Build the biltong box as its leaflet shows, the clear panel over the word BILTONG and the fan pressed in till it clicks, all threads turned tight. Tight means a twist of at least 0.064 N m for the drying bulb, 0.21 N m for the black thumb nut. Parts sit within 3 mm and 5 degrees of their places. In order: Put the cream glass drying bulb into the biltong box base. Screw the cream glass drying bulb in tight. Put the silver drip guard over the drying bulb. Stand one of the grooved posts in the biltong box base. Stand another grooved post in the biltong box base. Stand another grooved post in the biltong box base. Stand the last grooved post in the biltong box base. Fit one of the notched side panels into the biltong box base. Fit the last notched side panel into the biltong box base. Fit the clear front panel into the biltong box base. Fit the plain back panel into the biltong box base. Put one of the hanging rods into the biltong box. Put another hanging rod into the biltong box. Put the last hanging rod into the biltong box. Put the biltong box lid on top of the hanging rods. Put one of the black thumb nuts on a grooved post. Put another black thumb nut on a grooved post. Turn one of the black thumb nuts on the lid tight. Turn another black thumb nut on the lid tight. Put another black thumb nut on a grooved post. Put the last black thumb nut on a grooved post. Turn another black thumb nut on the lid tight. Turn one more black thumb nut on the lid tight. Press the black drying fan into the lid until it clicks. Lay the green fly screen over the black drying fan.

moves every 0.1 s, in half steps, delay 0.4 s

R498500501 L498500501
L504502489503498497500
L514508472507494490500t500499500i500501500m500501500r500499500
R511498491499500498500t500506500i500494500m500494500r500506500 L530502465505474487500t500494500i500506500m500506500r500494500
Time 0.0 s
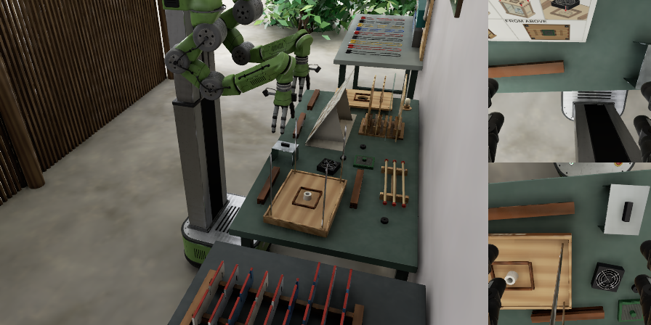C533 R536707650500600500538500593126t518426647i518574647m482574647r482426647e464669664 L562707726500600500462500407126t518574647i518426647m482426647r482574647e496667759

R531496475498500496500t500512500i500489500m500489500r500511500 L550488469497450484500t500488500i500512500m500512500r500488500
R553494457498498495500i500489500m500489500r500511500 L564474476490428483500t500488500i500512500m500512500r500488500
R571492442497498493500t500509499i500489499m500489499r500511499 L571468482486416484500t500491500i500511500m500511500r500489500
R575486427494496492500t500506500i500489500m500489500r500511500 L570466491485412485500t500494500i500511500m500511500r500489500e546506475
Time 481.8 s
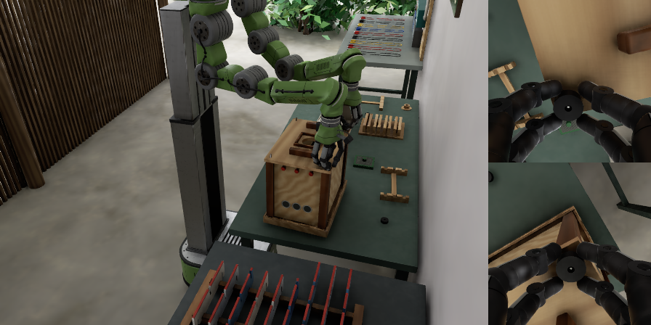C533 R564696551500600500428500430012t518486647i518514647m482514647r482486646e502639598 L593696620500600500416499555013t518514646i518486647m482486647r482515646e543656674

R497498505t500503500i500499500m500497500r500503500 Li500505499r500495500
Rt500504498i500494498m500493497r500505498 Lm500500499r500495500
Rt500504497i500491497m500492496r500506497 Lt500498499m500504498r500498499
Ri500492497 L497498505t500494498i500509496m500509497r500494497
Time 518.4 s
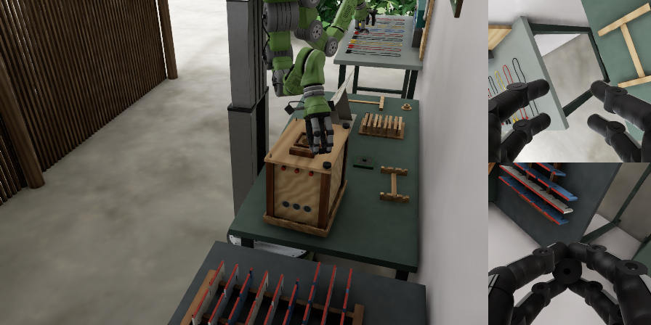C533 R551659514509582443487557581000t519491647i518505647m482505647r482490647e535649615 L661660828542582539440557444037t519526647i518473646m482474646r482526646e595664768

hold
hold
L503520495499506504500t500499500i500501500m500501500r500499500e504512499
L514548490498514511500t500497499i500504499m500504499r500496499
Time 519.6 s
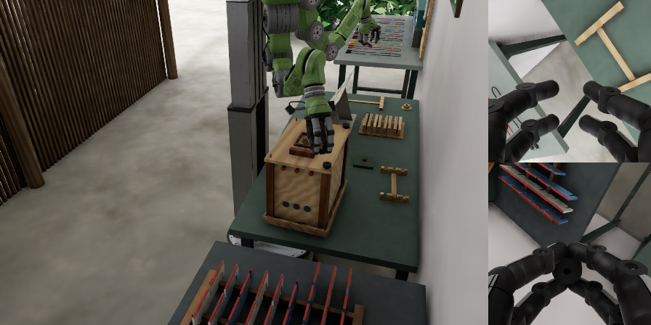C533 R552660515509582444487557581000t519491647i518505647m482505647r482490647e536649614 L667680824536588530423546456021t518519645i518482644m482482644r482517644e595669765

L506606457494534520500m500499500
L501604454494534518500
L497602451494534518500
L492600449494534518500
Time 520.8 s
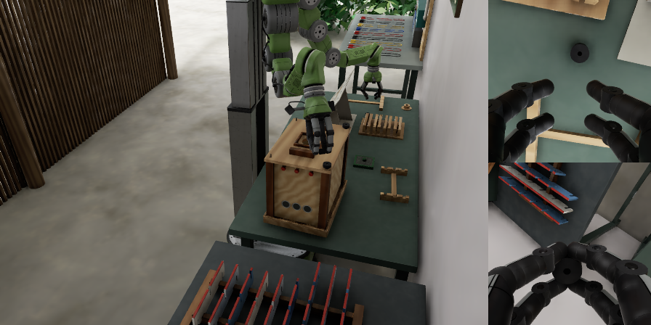C533 R551660514509582444487557581000t519491647i518505647m482505647r482490647e536649614 L668747794505600503403504522029t518523646i518478646m482477646r482523646e597674757

L498500500500500500500
hold
hold
L498498500
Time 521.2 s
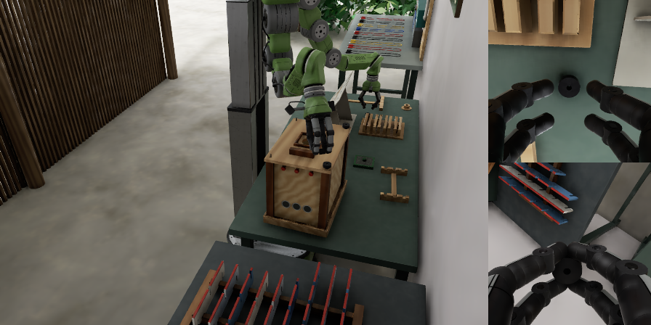C533 R551660514509582444487557581000t519491647i518505647m482505647r482490647e536649614 L665756788500600500406500534029t518523646i518478646m482477646r482523646e598674756

hold
L498508500
L500524500
L500538500
L500542502
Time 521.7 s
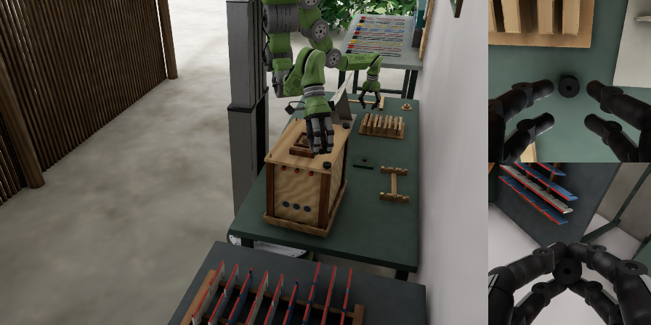C533 R551660514509582444487557581000t519491647i518505647m482505647r482490647e536649614 L665756788500600500406500533029t518523646i518478646m482477646r482523646e598674756

L498542500
L499536502
L498526500
hold
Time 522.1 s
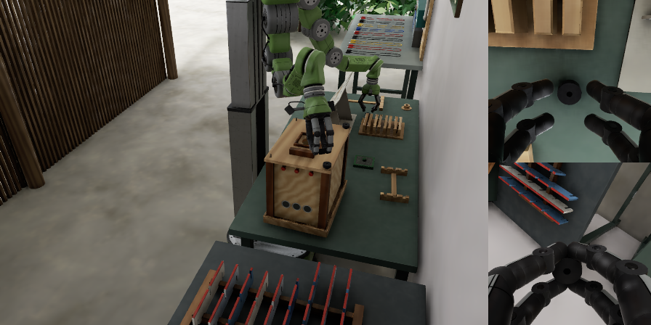C533 R551660514509582444487557581000t519491647i518505647m482505647r482490647e536649614 L665762788500600500406500533029t518523646i518478646m482477646r482523646e599673756

hold
hold
hold
hold
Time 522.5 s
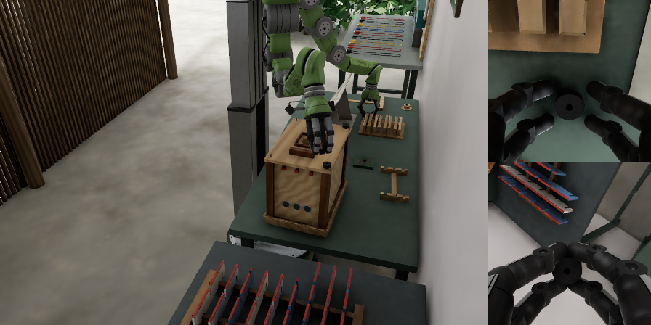C533 R551659515509582444487557581000t519491647i518505647m482505647r482490647e536649614 L665769788500600500406500533029t518523646i518478646m482477646r482523646e603671758

hold
L500500502
hold
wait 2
Lt500496500i500505500m500505500r500496500
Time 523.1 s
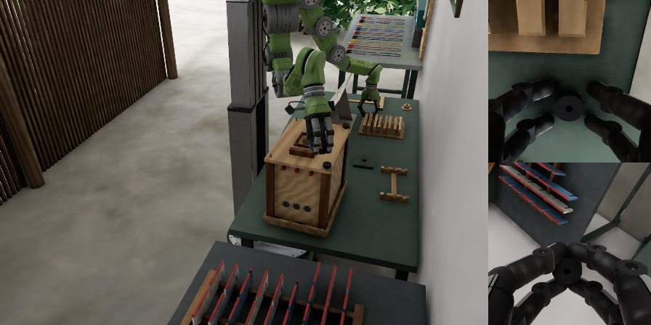C533 R551660514509582444487557581000t519491647i518505647m482505647r482490647e536649614 L665769788500600500406500533029t518523646i518478646m482477646r482523646e603671758

hold
Lt500496500r500496500
Lt500496500i500505500m500505500r500496500
Lt500496500i500505500m500505500r500496500
Lt500496500r500496500
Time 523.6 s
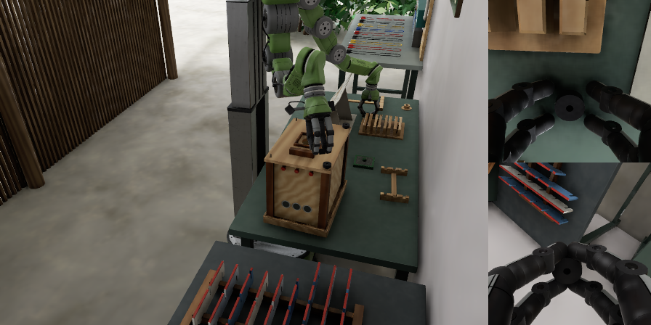C533 R551660514509582444487557581000t519491647i518505647m482505647r482490647e536649614 L665769788500600500406500533026t518521646i518479646m482479646r482522646e604670759

Lt500496500i500505500m500505500r500496500
Lt500496500i500505500m500505500r500496500
Lt500496500i500505500m500505500r500496500
Lt500496500i500505500m500505500r500495500
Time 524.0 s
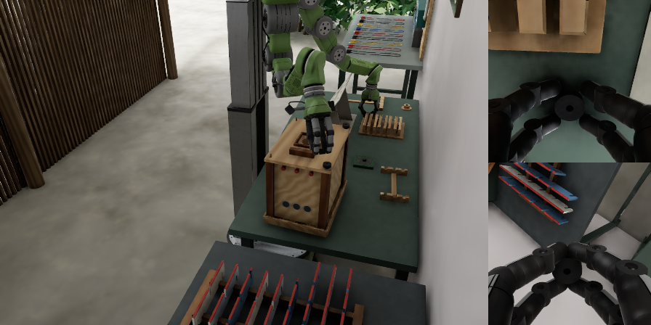C533 R551660514509582444487557581000t519491647i518505647m482505647r482490647e536649614 L665769788500600500406500533015t518516646i518485647m482485646r482517646e604670759

Lt500496500i500505500m500505500
Lt500496500i500505500m500505500r500495500
Lt500501500m500499500r500495500
Lr500495500
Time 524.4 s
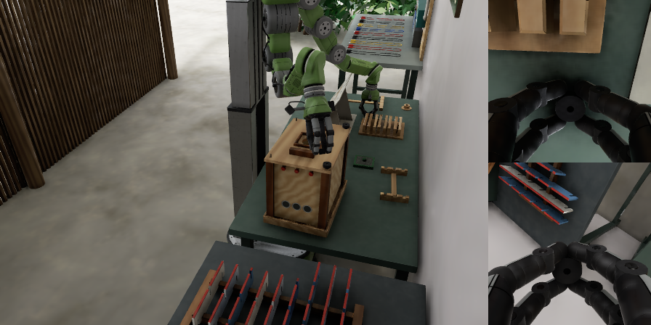C533 R551660514509582444487557581000t519491647i518505647m482505647r482490647e536649614 L665769788500600500406500533006t519512646i518490647m482489647r482513646e604670759

Lt500498499m500503499r500498499
Lt500494498i500506497m500509497r500496497
L498492500r500495497
L498478500t500496499i500507497m500506498r500494497
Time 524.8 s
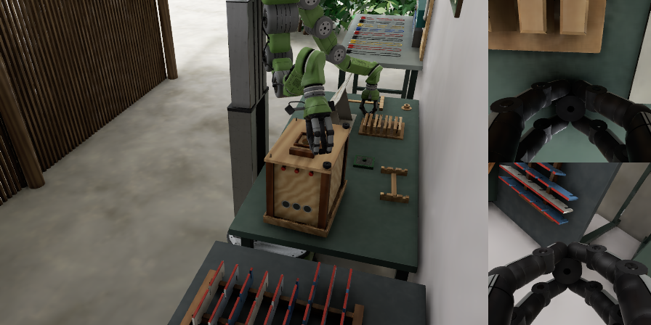C533 R551660514509582444487557581000t519491647i518505647m482505647r482490647e536649614 L665769788500600500406500533001t519510647i518493647m482491647r482509647e604670759

L498462500r500494498
L498454500m500505498
L500452500
L498460500
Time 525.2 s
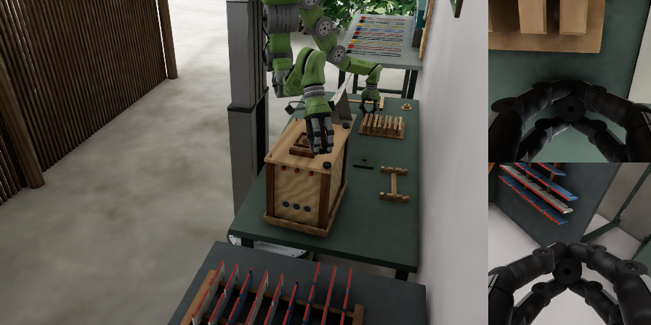C533 R551660515509582444487557581000t519491647i518505647m482505647r482490647e536649614 L665768788500600500406500533000t519508646i518494647m482494647r482509646e603671758

L498472500
hold
hold
L498500500
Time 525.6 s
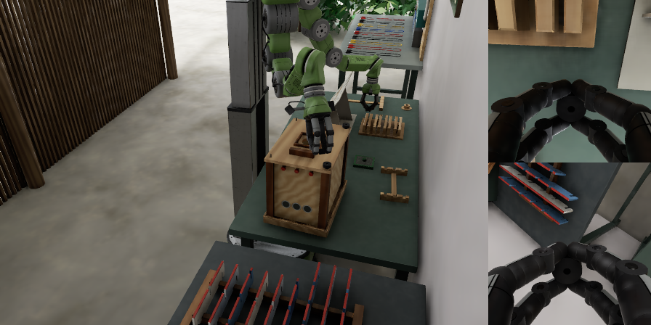C533 R551659514509582443487557581000t519491647i518505647m482505647r482490647e536649614 L665760788501600500406501533000t519509647i518494647m482494647r482509647e599673756

hold
L498490490
L497476472500500502500
L499460451501502504500
L498446433501502506500
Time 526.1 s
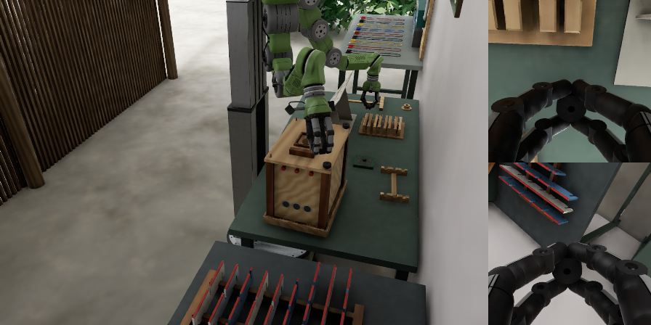C533 R551660514509582444487557581000t519491647i518505647m482505647r482490647e536649614 L665757788500600500406500533000t519509647i518494647m482494647r482509647e598673756

L499436418501502506500
L499432412501502506500
L497434412499502506500
L497436410499502506500
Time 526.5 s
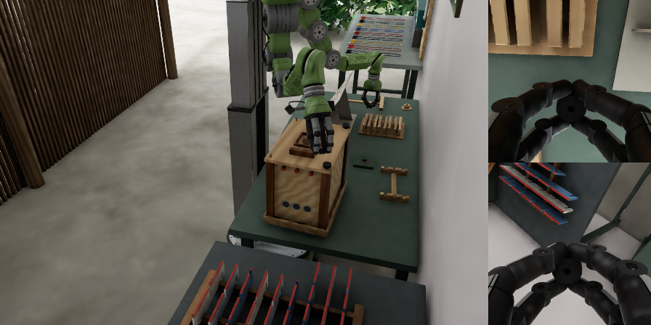C533 R551659515509582443487557581000t519491647i518505647m482505647r482490647e536649614 L665752783499600500406499534000t519509647i518494647m482494647r482509647e596675753

L496438408501500506500
L498438406503500505500
L496442404
L496444404502502501500
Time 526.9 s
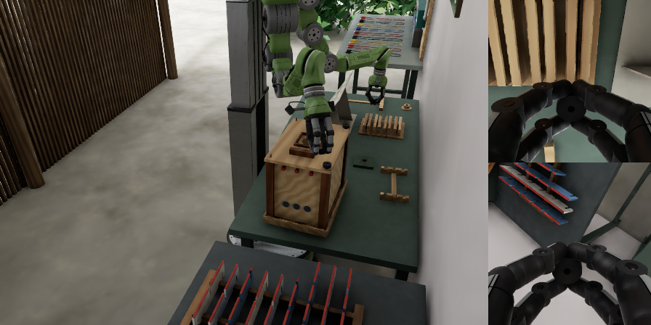C533 R551660514509582444487557581000t519491647i518505647m482505647r482490647e536649614 L665739766496600502406495535000t519509647i518494647m482494647r482509647e593676746

L495446402502500501500
L493448401502500501500
L493452401502500500500
L493454401503500497500
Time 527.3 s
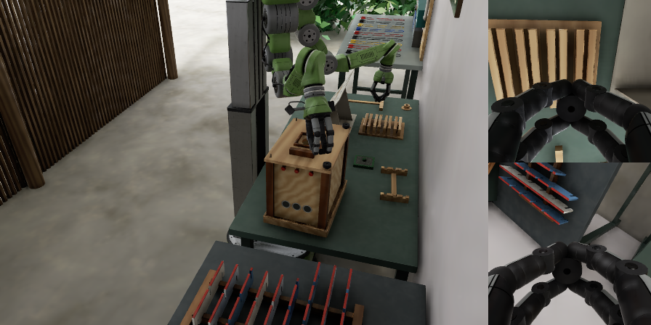C533 R551660514509582443487557581000t519491647i518505647m482505647r482490647e536649614 L664727747493600504407492535000t519509647i518494647m482494647r482509647e592676740

L492456399503498497500
L492458397503498497500
L490462398501498496500
L488464398501500496500
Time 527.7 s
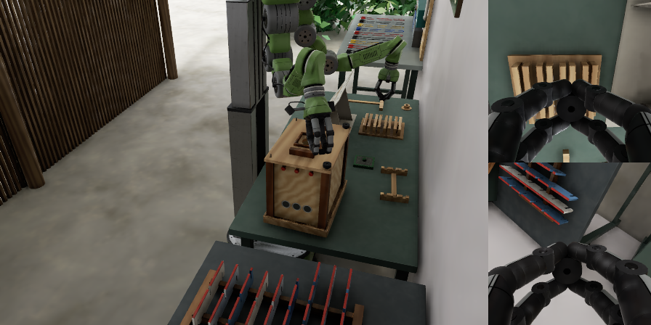C533 R551660514509582444487557581000t519491647i518505647m482505647r482490647e536649614 L663716726494600507407492535000t519509647i518494647m482494647r482509647e593673734

L488464398501498494500
L488464398499498494500
L488464398497498495500
L488464398497498497500
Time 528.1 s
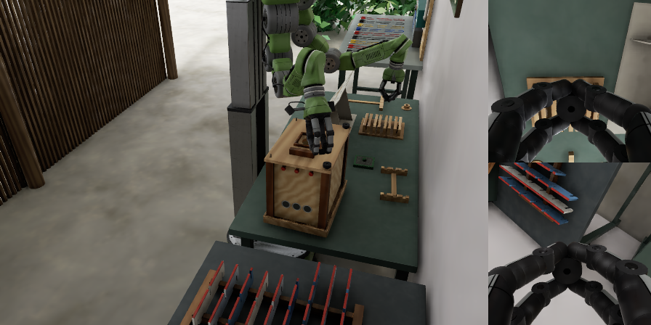C533 R551660514509582444487557581000t519491647i518505647m482505647r482490647e536649614 L661708705496599510406493534000t519509647i518494647m482494647r482509647e595668726

L486464398497496497500
L486464398495496497500
L486462398491498498500
L486460400489498498500
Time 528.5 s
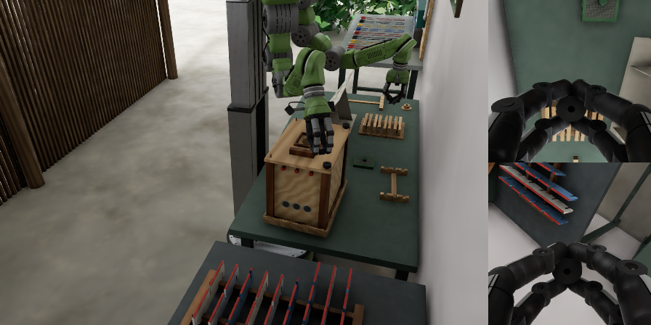C533 R551660514509582444487557581000t519491647i518505647m482505647r482490647e536649614 L659700683500599511406497533000t519509647i518494647m482494647r482509647e597662717

L487456404490496500500
L489456410490496502500
L490460422490498502500
L492468440492498500500
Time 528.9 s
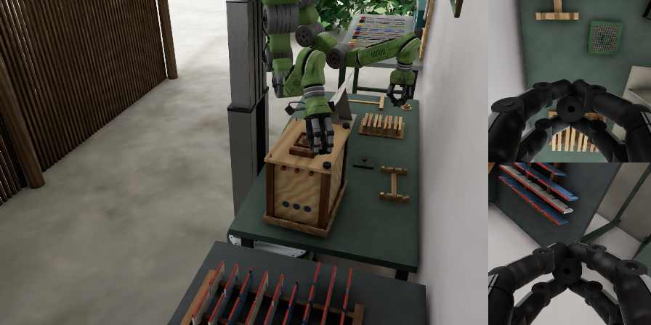C533 R551660514509582444487557581000t519491647i518505647m482505647r482490647e536649614 L656694662502600508405499531000t519509647i518494647m482494647r482509647e601656705

L495480464494498499500
L497490486496500501500
hold
hold
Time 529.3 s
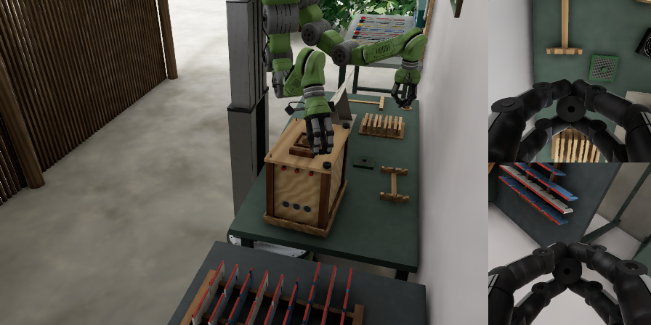C533 R551660514509582444487557581000t519491647i518505647m482505647r482490647e536649614 L654685642500600503404500528000t519509647i518494647m482494647r482509647e605649694

hold
Le492470510
Le492470510
L499498504
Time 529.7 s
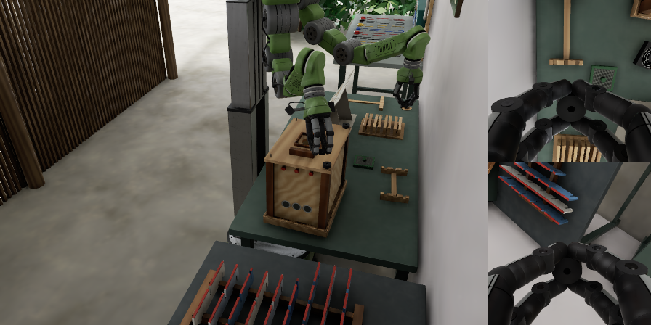C533 R551660514509582444487557581000t519491647i518505647m482505647r482490647e536649614 L653683637500600501404500528000t519509647i518494647m482494647r482509647e606648691

hold
Le492470510
Le492468510
L497498505
hold
B495498500
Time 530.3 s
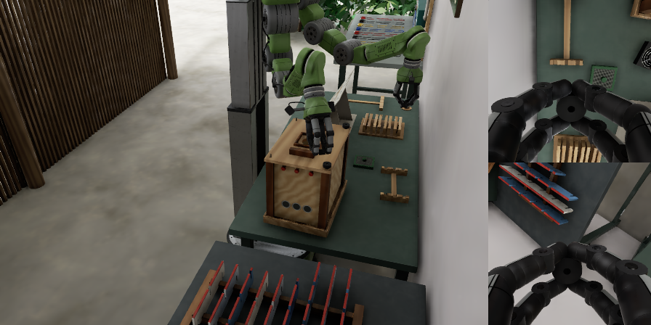C533 R551660514509582444487557581000t519491647i518505647m482505647r482490647e536649614 L653683637500600500404500528000t519509647i518494647m482494647r482509647e606648691

B487496500
B477493500
B468490500
B459486500
L489492505500500498500 B451484500
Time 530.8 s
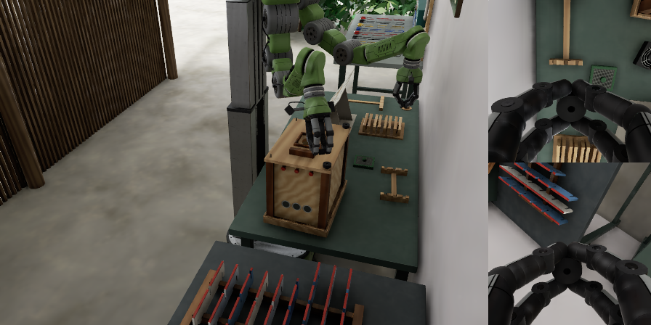C533 R551660514508582444487557581000t519491647i518505647m482505647r482490647e535649614 L653683637500600500404500528000t519509647i518494647m482494647r482509647e605648691

B444482500
B439481500
B435479499
B433478499
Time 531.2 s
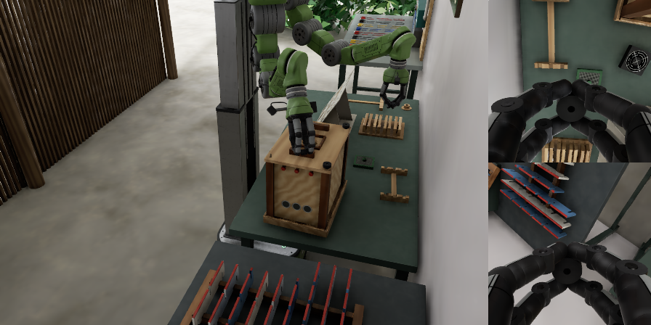C533 R535660515509582443487557581000t519491647i518505647m482505647r482490647e522649615 L638683637500600500404500528000t519509647i518494647m482494647r482509647e592648692

L499498504 B431477500
B431478500
B432478500
B435479500
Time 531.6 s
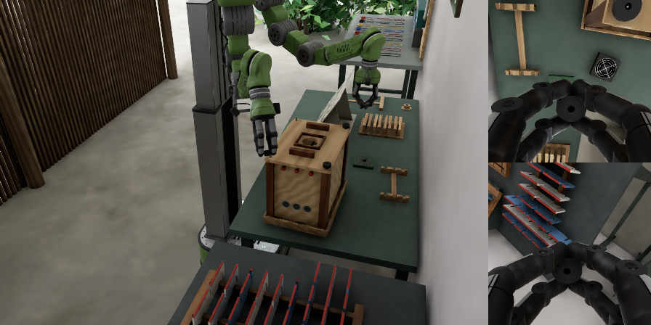C533 R512660515509582444487557581000t519491647i518505647m482505647r482490647e496649615 L614683638500600500404500528000t519509647i518494647m482494647r482509647e566648692

B439480500
B444482499
B451484499
B459487500
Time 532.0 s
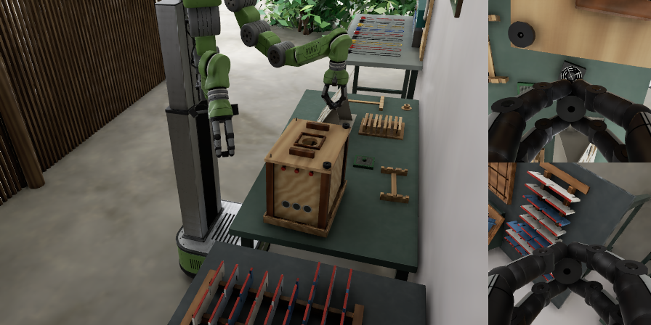C533 R478660516509582444487557581000t519491647i518505647m482505647r482490647e467649616 L581683639500600500404500528000t519509647i518494647m482494647r482509647e537648693

B468490500
B477492500
B486495500
hold
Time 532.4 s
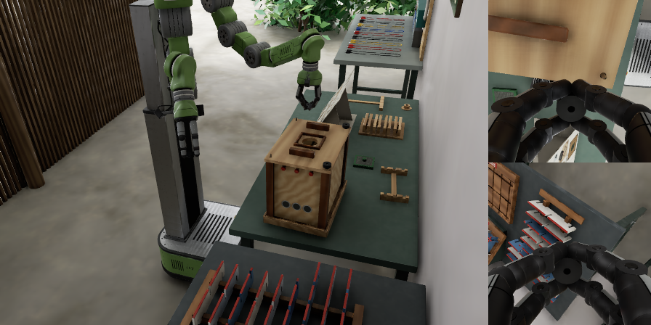C533 R455660516509582444488557581000t519491647i518505647m482505647r482490647e442649616 L557683639501600500404500528000t519509647i518494647m482494647r482509647e512648693

hold
hold
hold
hold
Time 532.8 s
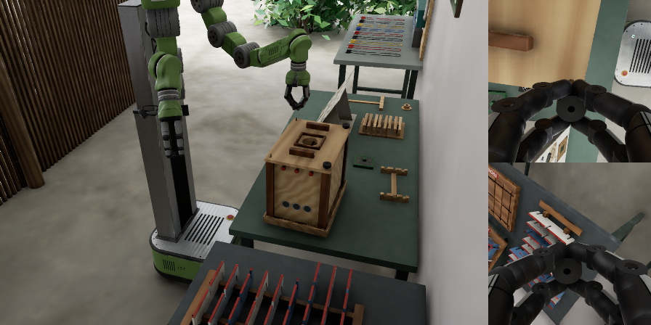C533 R445659517509582444488557581000t519491647i518505647m482505647r482490647e431649617 L548683640501600500404501528000t519509647i518494647m482494647r482509647e501648694

hold
hold
hold
hold
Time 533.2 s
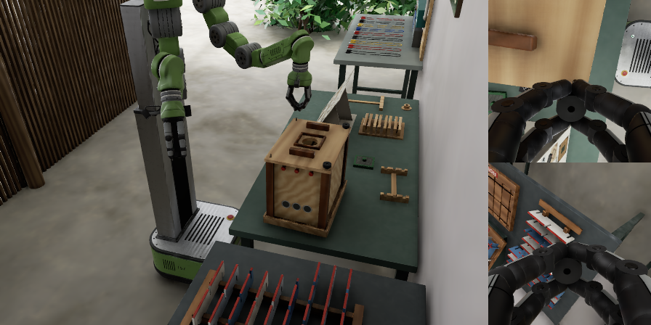C533 R447660517508582444487557581000t519491647i518505647m482505647r482490647e431649617 L550683639500600500404500528000t519509647i518494647m482494647r482509647e501648694

hold
R518504516502484508500 L497512505
R537510532506464517500 L491526506
R557516550510444526500 L491534506
